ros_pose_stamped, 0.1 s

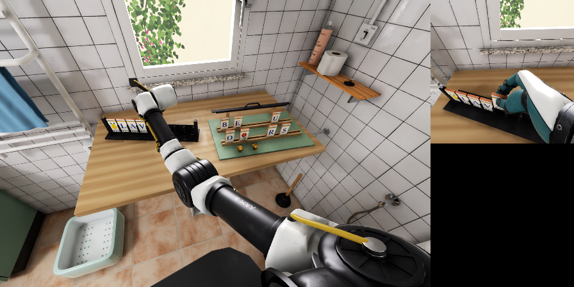R 765 -59 131, 31 51 -80, 87 -49 2, 2, tips 15 38 125, 24 55 126, 7 55 125, -10 43 56, -22 42 51. Base. Camera 91 -39 570, 62 -33 -72, -45 -89 2
pose: {position: {x: 0.7647, y: -0.0595, z: 0.1310}, orientation: {x: -0.818, y: -0.482, z: -0.276, w: 0.149}}
gripper: {position: 0.0021}
thumb: {thumb_x: 0.0148, thumb_y: 0.0376, thumb_z: 0.1245}
index: {index_x: 0.0238, index_y: 0.0547, index_z: 0.1259}
middle: {middle_x: 0.0067, middle_y: 0.0548, middle_z: 0.1253}
ring: {ring_x: -0.0103, ring_y: 0.0428, ring_z: 0.0559}
little: {little_x: -0.0221, little_y: 0.0423, little_z: 0.0508}
base: {forward: 0.0000, left: 0.0000, turn_left: 0.000}

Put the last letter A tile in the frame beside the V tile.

pose: {position: {x: 0.7647, y: -0.0595, z: 0.1263}, orientation: {x: -0.818, y: -0.481, z: -0.276, w: 0.149}}
gripper: {position: 0.0000}
thumb: {thumb_x: 0.0164, thumb_y: 0.0526, thumb_z: 0.1195}
index: {index_x: 0.0218, index_y: 0.0474, index_z: 0.1227}
middle: {middle_x: 0.0059, middle_y: 0.0473, middle_z: 0.1220}
ring: {ring_x: -0.0107, ring_y: 0.0423, ring_z: 0.0558}
little: {little_x: -0.0216, little_y: 0.0419, little_z: 0.0510}
base: {forward: -0.0001, left: 0.0001, turn_left: 0.000}
